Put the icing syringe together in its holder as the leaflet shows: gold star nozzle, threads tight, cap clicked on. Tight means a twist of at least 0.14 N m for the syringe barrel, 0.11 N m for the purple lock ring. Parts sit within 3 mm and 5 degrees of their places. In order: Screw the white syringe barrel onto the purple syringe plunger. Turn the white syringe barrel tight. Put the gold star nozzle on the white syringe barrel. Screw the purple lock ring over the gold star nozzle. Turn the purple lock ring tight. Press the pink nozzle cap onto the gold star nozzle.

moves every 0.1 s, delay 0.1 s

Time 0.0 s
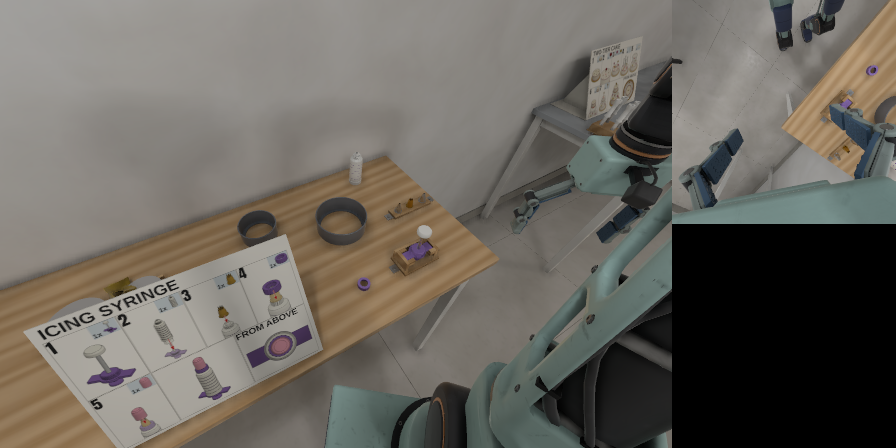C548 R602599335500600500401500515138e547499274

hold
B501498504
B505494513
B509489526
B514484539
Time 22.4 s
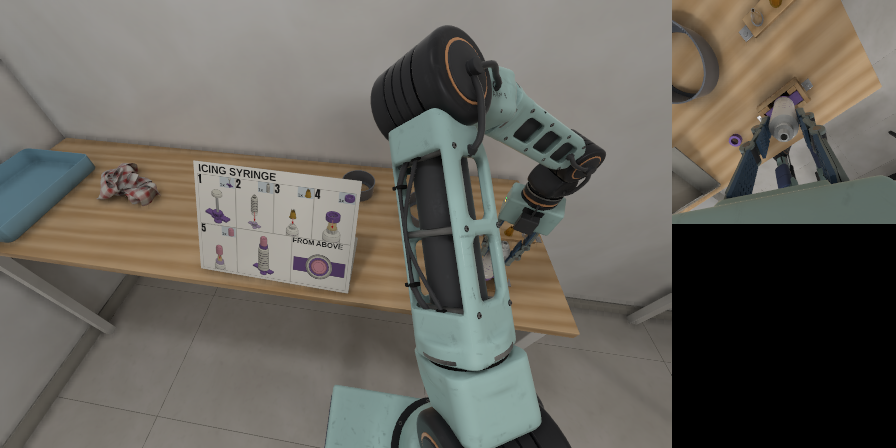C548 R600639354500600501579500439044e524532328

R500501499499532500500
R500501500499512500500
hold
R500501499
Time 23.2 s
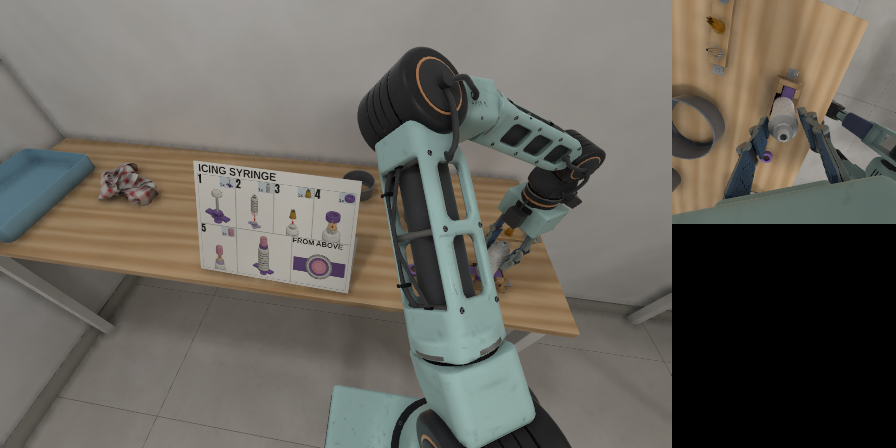C548 R600639354500600500540500408056e521537330

R500500500500496500500
R500500500500476500500e503495497
R500500500500455500500
R500499500500445500500
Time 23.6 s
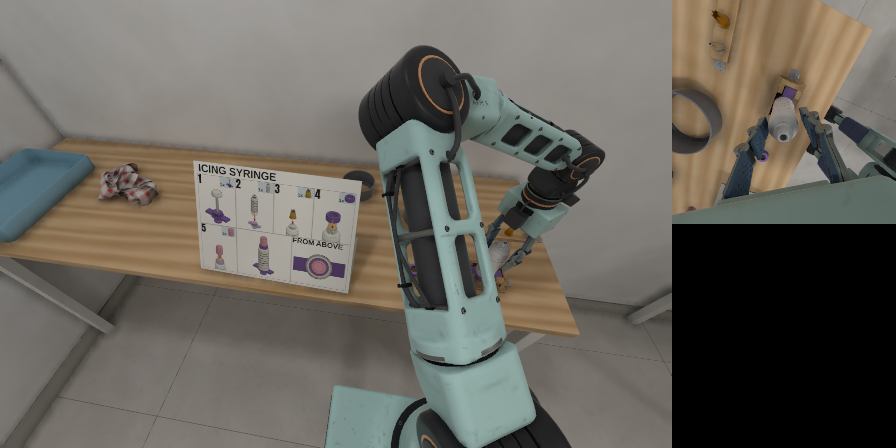C548 R600640354500600500553500415056e522536330

R500499500500443500500
R500500500500443500500
R500500501500443500500e514485489
R500499500500443500500
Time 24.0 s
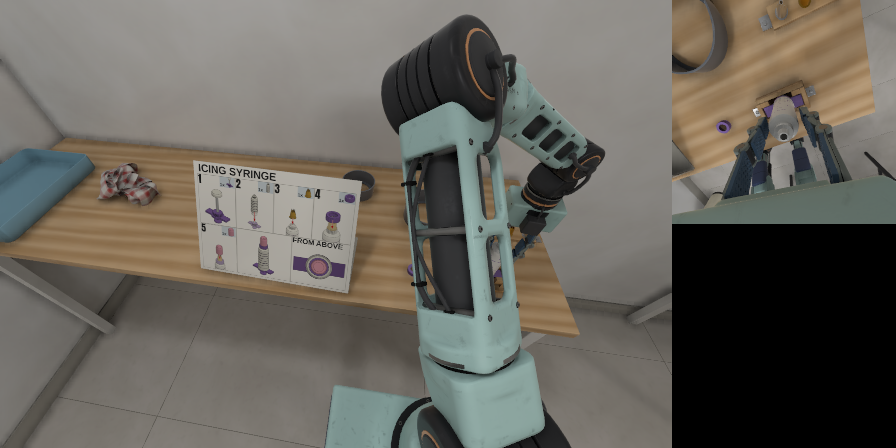C548 R600640354500600500600500493056e529526323

R500499500500443500500
R500500500500443501500
R500500500500443501500
R500500500500443500500
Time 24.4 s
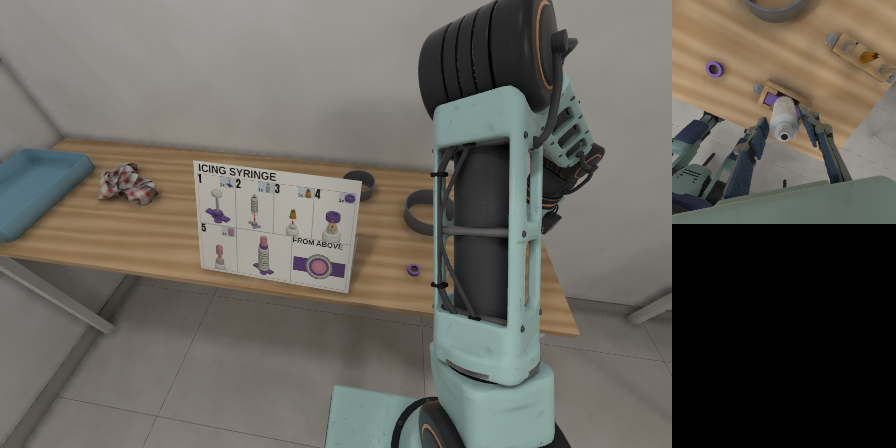C548 R600639354500600499570500571056e537520318

R500500500500443500500e514490489
R500500500500443500500
R500500500500444501500
R500500500500444501500
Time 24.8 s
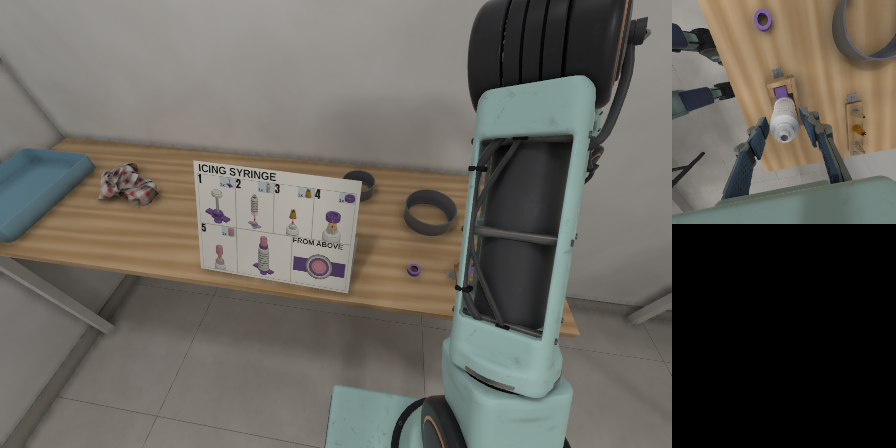C548 R600640354501600499502500600056e541517314

R500500500501444500500
R500500500500443500500
R500499500500443500500e512496492
R500500500500443501500
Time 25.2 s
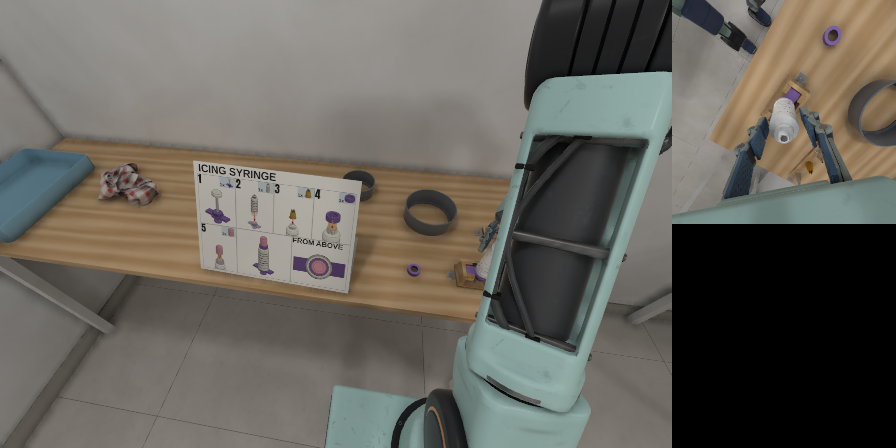C548 R600640354501600500420501559056e550513308

R499500500500443501500
R500500500500443500500
R500500500500443500500
R500500500500443500500
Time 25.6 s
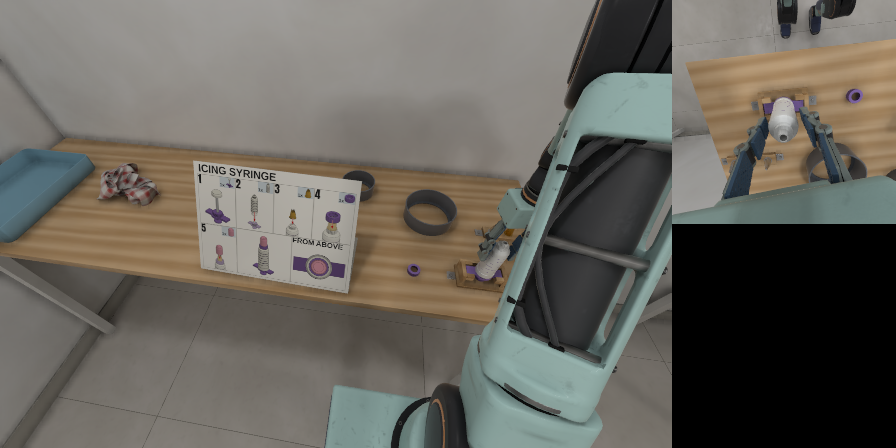C548 R600640354500600500401500489056e554512305

R501500500500444500500
R500500500500444500500
R500500500500443501500
R500500500500443501500e510499493
